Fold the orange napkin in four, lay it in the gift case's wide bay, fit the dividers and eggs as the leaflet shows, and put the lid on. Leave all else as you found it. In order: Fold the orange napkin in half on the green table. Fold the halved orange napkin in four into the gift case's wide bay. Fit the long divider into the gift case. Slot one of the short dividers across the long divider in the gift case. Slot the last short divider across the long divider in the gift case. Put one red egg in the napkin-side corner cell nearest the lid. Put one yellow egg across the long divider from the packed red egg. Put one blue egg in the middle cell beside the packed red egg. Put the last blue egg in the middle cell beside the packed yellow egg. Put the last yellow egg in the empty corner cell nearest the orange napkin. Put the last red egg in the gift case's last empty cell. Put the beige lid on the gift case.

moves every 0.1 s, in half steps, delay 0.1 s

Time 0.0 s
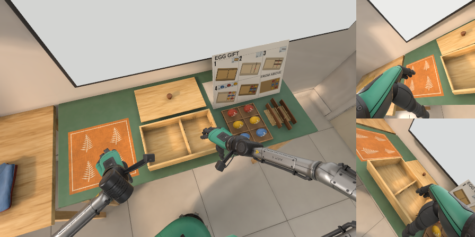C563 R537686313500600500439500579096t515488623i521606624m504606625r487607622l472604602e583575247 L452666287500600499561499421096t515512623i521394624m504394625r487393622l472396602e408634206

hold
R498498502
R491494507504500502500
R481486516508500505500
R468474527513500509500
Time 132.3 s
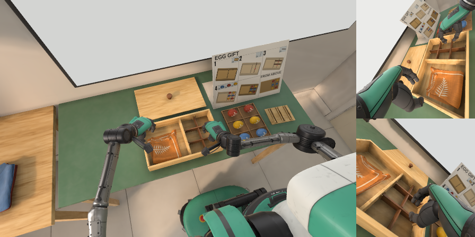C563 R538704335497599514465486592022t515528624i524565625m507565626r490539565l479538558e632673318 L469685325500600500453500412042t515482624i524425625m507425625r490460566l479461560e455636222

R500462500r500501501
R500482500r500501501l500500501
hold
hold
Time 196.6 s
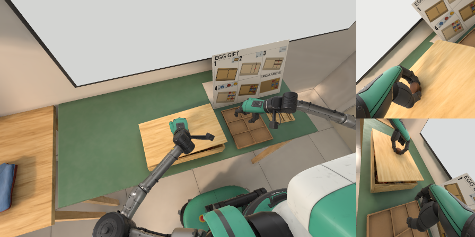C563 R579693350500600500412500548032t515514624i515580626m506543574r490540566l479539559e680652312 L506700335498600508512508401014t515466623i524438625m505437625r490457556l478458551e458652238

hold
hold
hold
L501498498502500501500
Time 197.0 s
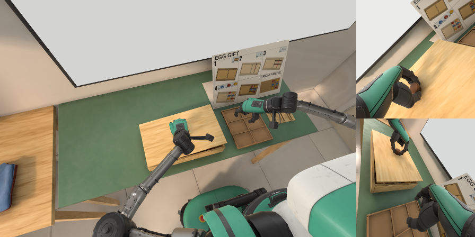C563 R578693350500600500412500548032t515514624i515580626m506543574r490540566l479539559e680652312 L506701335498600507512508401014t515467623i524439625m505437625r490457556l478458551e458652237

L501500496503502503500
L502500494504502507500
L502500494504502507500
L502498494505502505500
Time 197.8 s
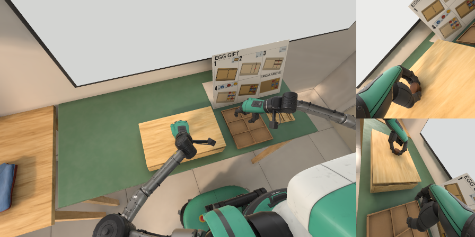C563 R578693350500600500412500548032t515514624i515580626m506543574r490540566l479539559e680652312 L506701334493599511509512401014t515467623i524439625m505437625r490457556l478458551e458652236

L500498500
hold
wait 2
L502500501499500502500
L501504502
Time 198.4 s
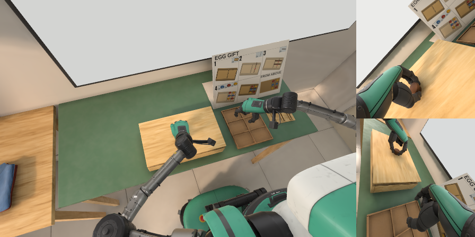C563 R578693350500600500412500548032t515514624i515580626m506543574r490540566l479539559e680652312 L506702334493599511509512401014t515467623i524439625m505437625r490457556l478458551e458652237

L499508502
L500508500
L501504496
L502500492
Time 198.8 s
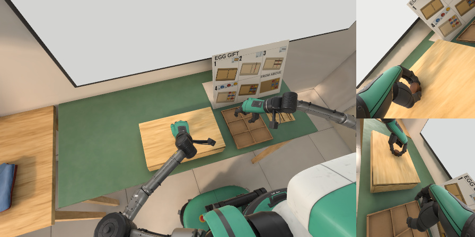C563 R578693350500600500412500548032t515514624i515580626m506543574r490540566l479539559e680652312 L506703334492599511509512401014t515467623i524439625m505437625r490457556l478458551e458653237

L503498490
L502498492498500501500
L501500498496500501500
L500504500494500498500t499481493i498512495m501512494
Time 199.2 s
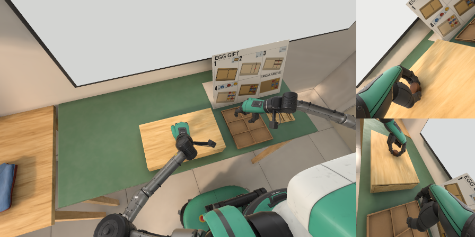C563 R579693350500600500412500548032t515514624i515580626m506543574r490540566l479539559e680652312 L506704333492599510509511401014t515467623i524439625m505437625r490457556l478458551e458653237

L500506500
L500506500498500499500
L500506500498500499500
L500506500t500479492i497513495m499514494
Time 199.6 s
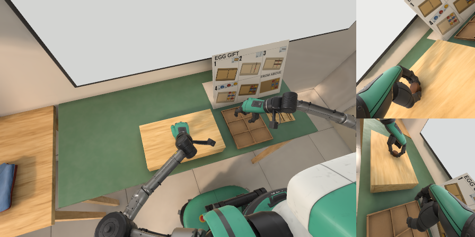C563 R579693350500600500412500548032t515514624i515580626m506543574r490540566l479539559e680652312 L506705333492599507509508401014t514466623i524439624m507436625r490457556l478458551e459654238

hold
hold
L500498500
hold
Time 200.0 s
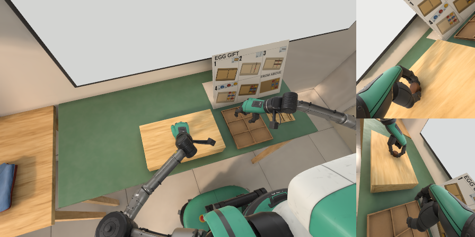C563 R579693350500600500412500548032t515514624i515580626m506543574r490540566l479539559e680652312 L506705333493600506510507401014t514466623i523439624m506436625r490457556l478458551e459654238

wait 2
L500500500t501481493i498512496m500513494
Lt500492498i499505499m500506498
Lt500501500i500499500m500499500
Li500499500
Lt500502500i500498500m500498500
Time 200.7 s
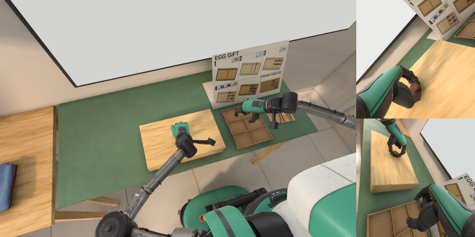C563 R579693350500600500412500548032t515514624i515580626m506543574r490540566l479539559e680652312 L506705333493600507509507401018t514468623i523437625m506434625r490457556l478458551e459654238

Lt500502500i500498500m500498500
Lt500505501i500496500m500496500
Lt501513501i500489500m500491500r500501502l500501504
Lt501516501r500502506l500501503
Lt502517501r500501504l501502506
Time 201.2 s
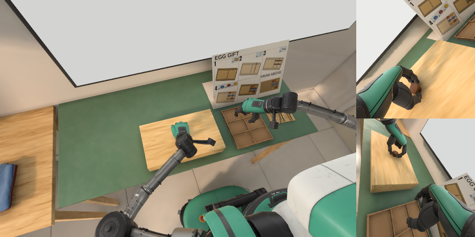C563 R579693350500600500412500548032t515514624i515580626m506543574r490540566l479539559e680652312 L506705333493599507509508401030t514473623i523429625m507428625r490458557l478459553e459654238

Lt502514501r501503504l501501504
Lt502511501r501502504l500500503
L499502498l500500502
L499480498r500500502
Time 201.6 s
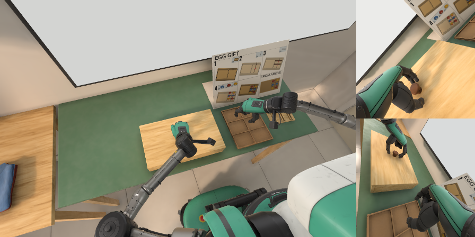C563 R579693350500600500412500548032t515514624i515580626m506543574r490540566l479539559e680652312 L506705333493599507509508401045t515485624i523425625m507425625r491461563l478460558e459654238

L499452498t500508500i500497500m500497500r499499502l501501502
R500498500 L483430487t499505500i500491500m500491500
L463424469499502498500t499501500
L441438452495504495500
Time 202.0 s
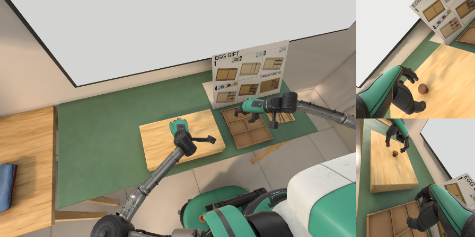C563 R579693350500600500412500548032t515514624i515580626m506543574r490540566l479539559e680652312 L504694331493600507509507401059t516493624i523419625m507419625r490460565l479461560e457650236

L425458442493506494500
L416470435493506494500
L418472436493506494500t500499500
L428474445493504494500
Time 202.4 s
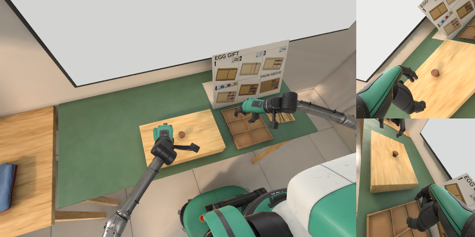C563 R578693350500600500412500548032t515514624i515580626m506543574r490540566l479539559e680652312 L488685318497600503505503400061t515492624i523416625m507416625r490460566l479461560e455633217

L441480457495502495500
L464488473
hold
hold
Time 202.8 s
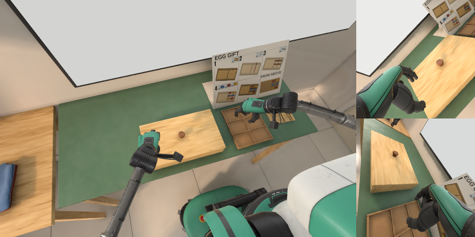C563 R579693350500600500412500548032t515514624i515580626m506543574r490540566l479539559e680652312 L478682310500600501503501400060t515491624i523416625m507416625r490460566l479461560e459620204

hold
hold
hold
hold
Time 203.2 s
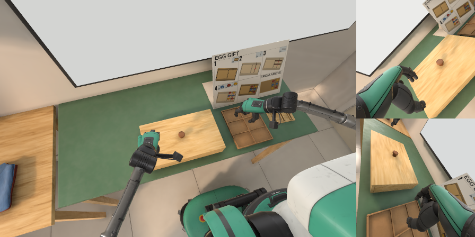C563 R579693350500600500412500548032t515514624i515580626m506543574r490540566l479539559e680652312 L478682310500600501504501400060t515491624i523416625m507416625r490460566l479461560e459620204

hold
hold
hold
hold
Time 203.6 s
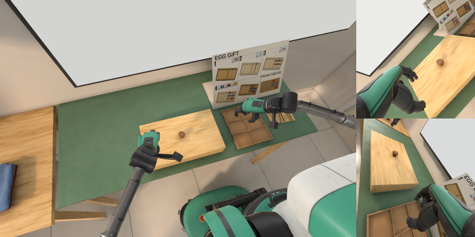C563 R578693350500600500412500548032t515514624i515580626m506543574r490540566l479539559e680652312 L478682310500600501504501400060t515491624i523416625m507416625r490460566l479461560e459620204

hold
hold
hold
hold
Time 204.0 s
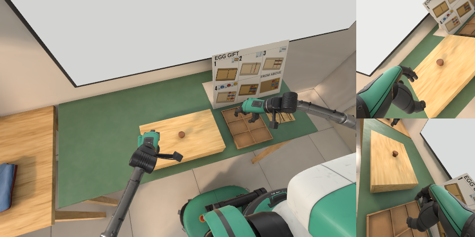C563 R578693350500600500412500548032t515514624i515580626m506543574r490540566l479539559e680652312 L478682310500600501504501400060t515491624i523416625m507416625r490460566l479461560e459620204

done
